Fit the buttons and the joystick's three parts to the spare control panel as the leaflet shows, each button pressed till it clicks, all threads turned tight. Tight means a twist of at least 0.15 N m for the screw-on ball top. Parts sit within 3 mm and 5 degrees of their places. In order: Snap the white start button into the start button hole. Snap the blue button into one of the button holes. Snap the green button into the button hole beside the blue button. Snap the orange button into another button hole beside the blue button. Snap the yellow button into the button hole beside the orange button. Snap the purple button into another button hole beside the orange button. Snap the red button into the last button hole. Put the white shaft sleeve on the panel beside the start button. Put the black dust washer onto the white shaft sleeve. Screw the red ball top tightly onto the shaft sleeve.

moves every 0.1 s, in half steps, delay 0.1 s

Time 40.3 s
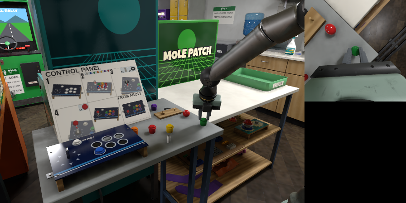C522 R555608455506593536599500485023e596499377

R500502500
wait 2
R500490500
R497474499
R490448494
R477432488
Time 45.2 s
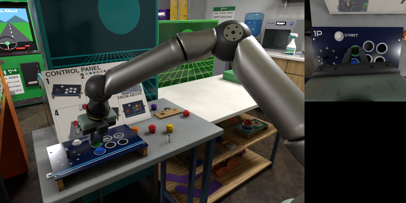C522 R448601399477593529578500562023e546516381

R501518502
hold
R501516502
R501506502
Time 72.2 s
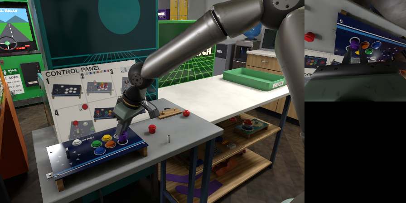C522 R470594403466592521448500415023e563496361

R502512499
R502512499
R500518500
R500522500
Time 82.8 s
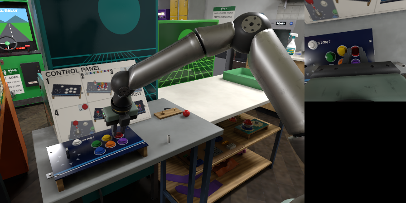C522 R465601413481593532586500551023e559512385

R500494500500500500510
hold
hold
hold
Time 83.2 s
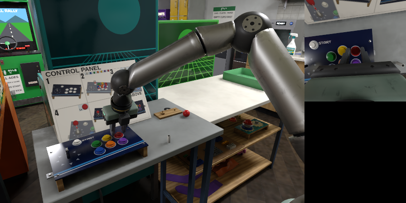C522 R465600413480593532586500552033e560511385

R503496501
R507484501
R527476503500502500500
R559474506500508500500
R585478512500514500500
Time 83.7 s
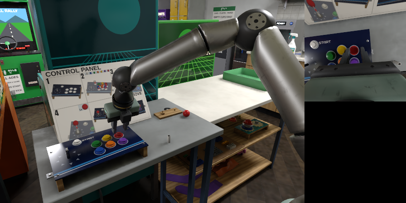C522 R468598413481593533586500551033e562509384

R599488513497518499500e568460473
R605496514497518499497
R607500515497518499500
R601504512496518498500
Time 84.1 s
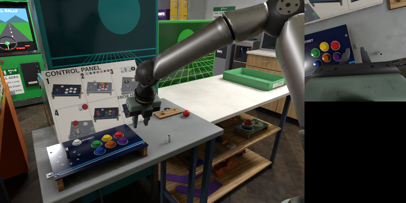C522 R489594416485593534592500540030e576500377

R595510513496520498500
R578518511499514498500
R554530506499506498500
R532534503
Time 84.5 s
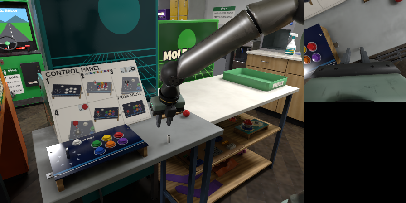C522 R509597419490593534596500528030e586494368

R513530502
R502522499
R500514500
R500506500
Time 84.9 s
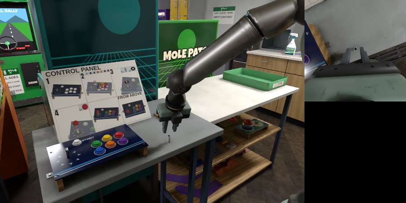C522 R513603419491594534596500527030e586495370

R498504501
hold
R500500500
hold
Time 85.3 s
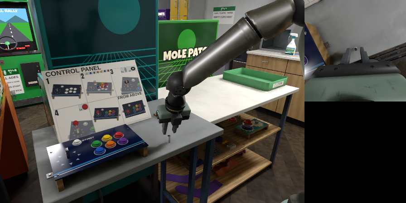C522 R513604419491594534596500527030e585495370

hold
R501508502
R499518503
R499528503
R500530500
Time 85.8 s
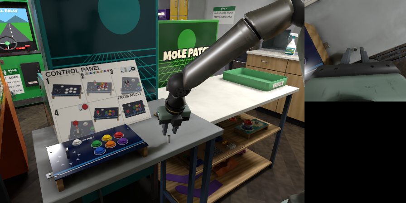C522 R513606420491594534596500527030e585496372

R500528500
R500520500
R500510500
hold
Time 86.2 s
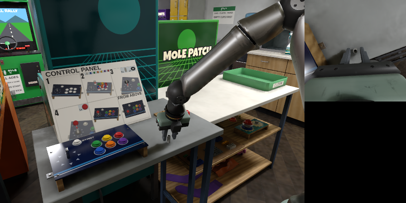C522 R513612420491594534596500527030e582498375

hold
R500500500500500500470
hold
hold
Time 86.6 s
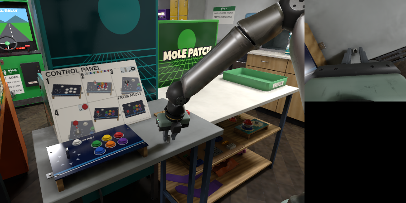C522 R513612420490594534596500527012e582498375

hold
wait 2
R500486500
R499470498
R490444494
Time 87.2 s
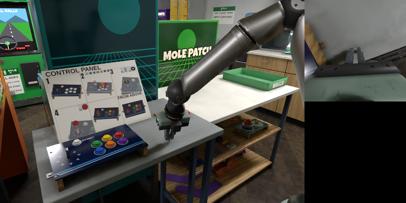C522 R513610420491594534596500527012e583497374

R472426488e514484471
R449426476500492500500e504490482
R427440465500484500500e488500495
R412456458500480500500
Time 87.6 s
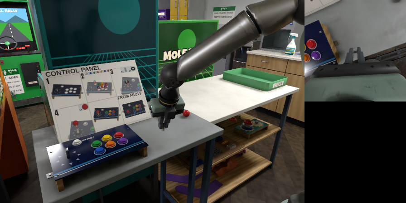C522 R505595416489594533595500531012e585494369

R405472455500480500500
R403482454500480500500
R402484452500482500500
R402484452501482502500
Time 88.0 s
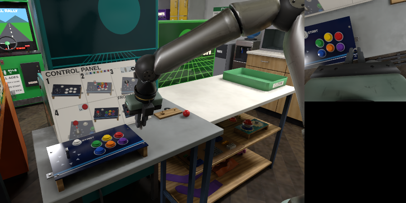C522 R484589406485594531589500545012e577498373

R402486452501482502500
R402486452501482502500
R402486452500480500500
R402486452500480500500e429542513
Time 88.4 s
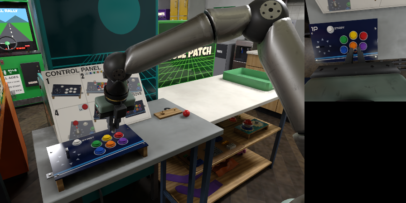C522 R459585394480594529581499559012e558506377

R403486454501480502500
R405488455499478503500
R413494455498478501500
R429506464500486500500
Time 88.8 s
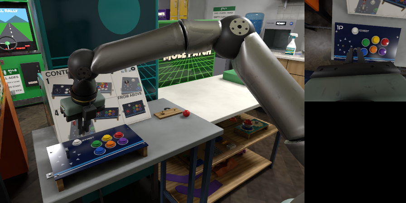C522 R441583385476594525572500570012e546513377

R447514472
R471520486
R492522498
R500516500
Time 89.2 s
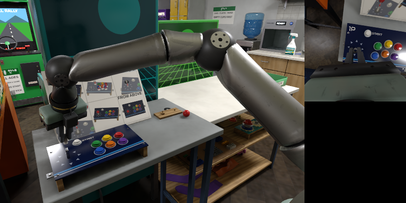C522 R431586380475594524569500573012e536520375

R500510500
R500506500
hold
hold
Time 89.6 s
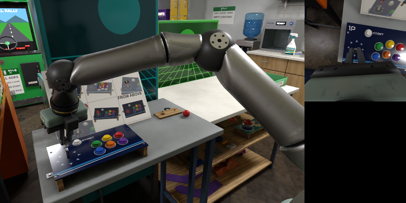C522 R431588380475594524569500573012e535521375

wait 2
R500506500
R501510502
R500514500
R500516500
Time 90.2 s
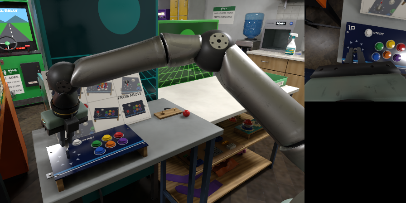C522 R431590380475594524569500573012e535521376

R500516500
R500516500
R500520500
R500526500
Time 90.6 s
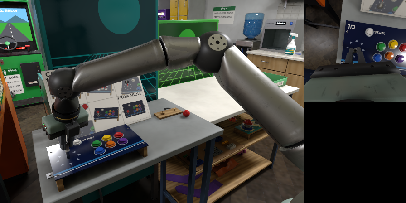C522 R431594380475594524569500573012e535522376

R500526500
R500522500e498510508
R500518500
R500514500
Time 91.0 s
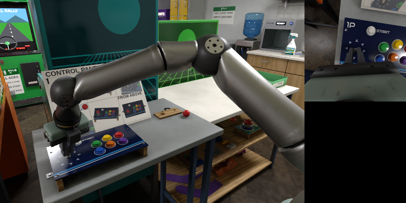C522 R431599380475594524569500573012e534524377

R500506500
hold
hold
R500504500500500500512
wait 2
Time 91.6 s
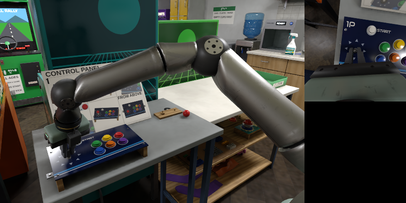C522 R431600380474594524569500573024e534525378

hold
R500490500
R500478500
R501458502
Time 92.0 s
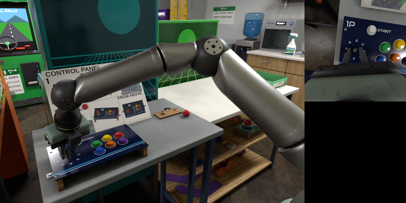C522 R431600380475594524569500573024e534524377

R503436505
R512432516499508498500
R524448530496524498500
R537472548493542495503
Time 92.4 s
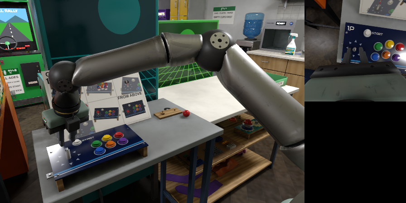C522 R432587381475594524570500571024e536520376

R553492569492560493500
R563506579489570493500e513502518
R568510583487574494500e515508526
R566510584486574496504
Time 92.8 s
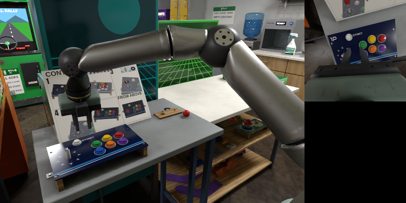C522 R443584395490596525593500536027e539519378

R565510582486574499500
R565510582487574501500
R564510583488574502500
R562510580487574505504
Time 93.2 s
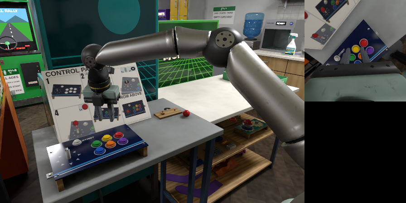C522 R458587414503599516598500479031e544520384

R561510583488574507500
R561508583489572509500
R558508582490572510500
R559510584492574509504e539512536
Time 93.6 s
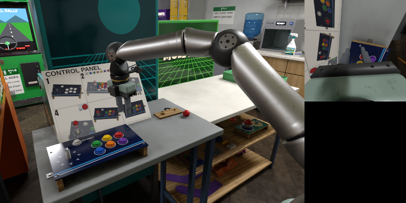C522 R472589432504600504571501429035e551522391

R557510585493574511500
R557510585496572514500
R558508586499574514500
R557508587499574514504
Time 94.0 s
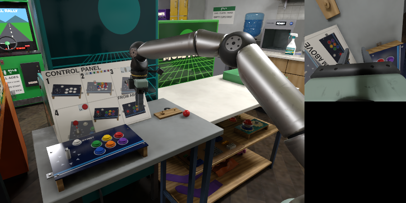C522 R486591453494600499514500401039e562523399

R558508589501572513500
R558508589503572514500
R559508588505574513500
R560508590507574512503
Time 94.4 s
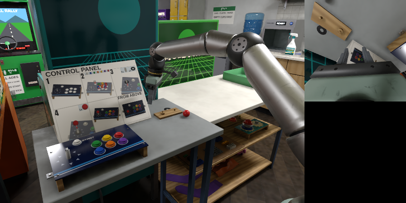C522 R497593471485599505465500406043e567524401

R561508592510574510500
R557510585511570507500
R547514570511564507500
R535522554508548507500
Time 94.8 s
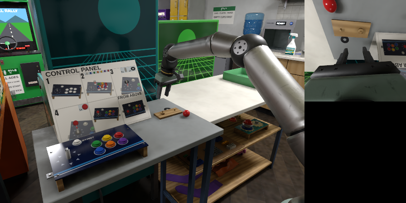C522 R511595490485597520420500439046e570526404

R524534535504524502500
R513540518502508499503
R504534507
R500522500
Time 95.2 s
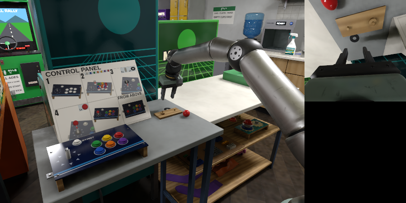C522 R517602499488595527409500460049e569530406

R500514500
R500508500
hold
hold
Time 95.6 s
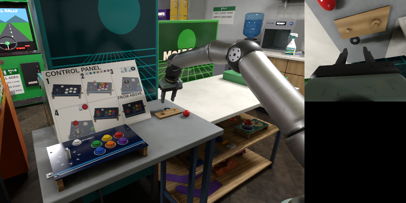C522 R517605499488595528409500459049e569531406

hold
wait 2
R500510500e507504505
R500522500
R500536500
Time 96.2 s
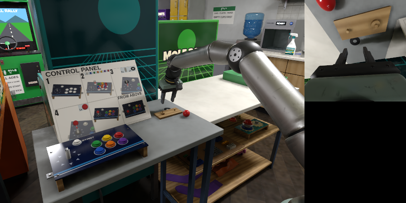C522 R517607499488595528409500459049e569531407

R497544499
R499538498
R500526500
R500512500
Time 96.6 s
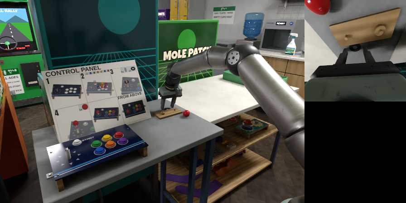C522 R517615499488595527409500459049e569533408

hold
R500504500500500500476
hold
hold
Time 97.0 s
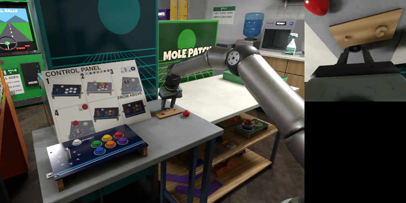C522 R517615499488595528409500459031e569534409

hold
hold
hold
R498508501500500500523
hold
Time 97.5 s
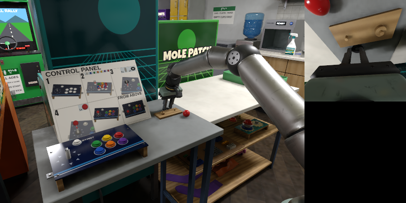C522 R517615499487595528409500459026e569534409

hold
hold
R499502498
R499494498
R500474500
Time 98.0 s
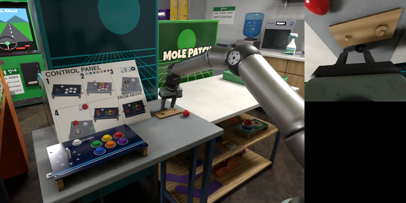C522 R516615499487595528409499459048e569533408

R500450500
R500442500
R500446500
R500470500
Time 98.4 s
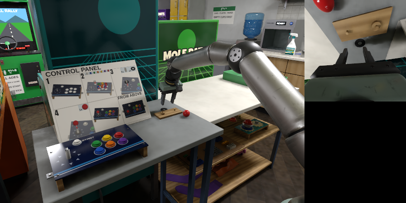C522 R517606499487595528409500459048e569531407

R499498498
R498516501
R500514500
R500508500
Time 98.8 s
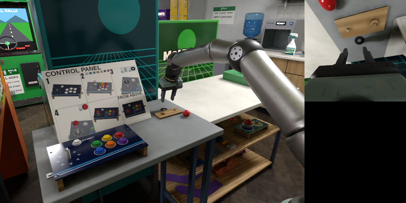C522 R516604499487595528409500459048e569530406

hold
hold
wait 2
R500502500
hold
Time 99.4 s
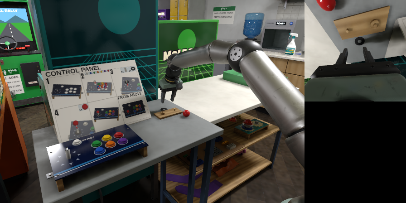C522 R516605499487595528409500459048e569530407

hold
hold
R496508500
R488520500
R480536497
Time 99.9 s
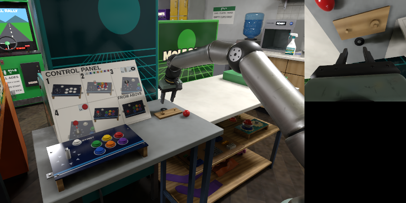C522 R516606499487595528409500459048e569531407

R477544497
R485538497
R493526499
R497512499
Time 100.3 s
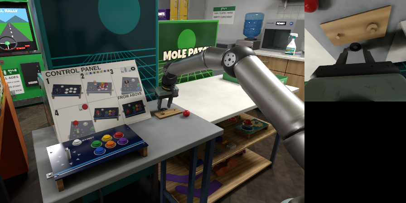C522 R512615498487595528409500459048e566535408

hold
hold
R500502500500500500477
hold
hold
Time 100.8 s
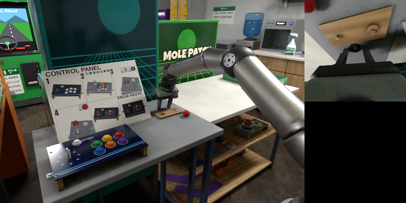C522 R512615498488595528409500459035e566535408

R500504500
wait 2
R500490500
R499472498
R494440494
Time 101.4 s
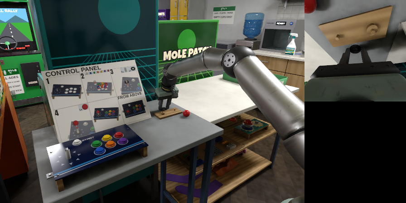C522 R512615498488595528409500459034e566535408

R488418484
R476414465500498500500
R463420447500496500500
R451440431500492500500
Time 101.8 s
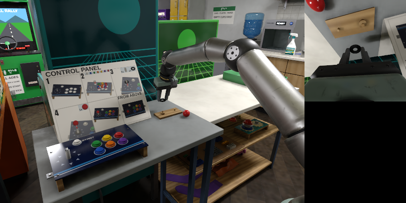C522 R508597493487595528409500459034e565524401

R445464419499490498500e493458460
R439480413499492498500
R435486410498492501500
R437490409498490501500
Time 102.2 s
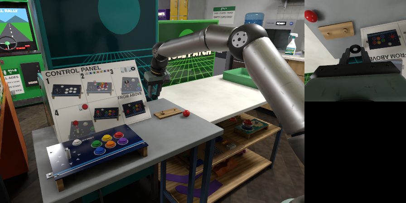C522 R495589474486595527412500453034e563515391

R438492411500490500500
R438492411500492500500
R437490409500492500500
R438490411500492500500
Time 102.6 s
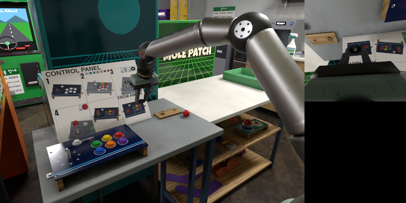C522 R481587454484595526415500447034e558510382

R437490409498490501500
R438492411497490499500
R438492411499492498500
R435492410500492500500
